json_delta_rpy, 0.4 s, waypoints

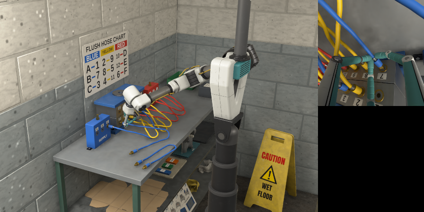R 671 -125 57, 40 -40 -82, 74 67 4, 3, tips 0 -4 197, 13 9 198, -4 1 197. Base. Camera -618 1538 1027, 50 -78 -38, -84 -55 1

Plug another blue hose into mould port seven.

{"arm": {"position": {"x": 7.3, "y": 5.0, "z": -0.5}, "rotation": {"roll": 0.3, "pitch": -1.3, "yaw": -3.0}, "grip": 0.34, "thumb": {"thumb_x": 0.0, "thumb_y": 33.3, "thumb_z": -17.9}, "index": {"index_x": -46.0, "index_y": -27.8, "index_z": -28.0}, "middle": {"middle_x": 42.2, "middle_y": -22.8, "middle_z": -28.2}}}
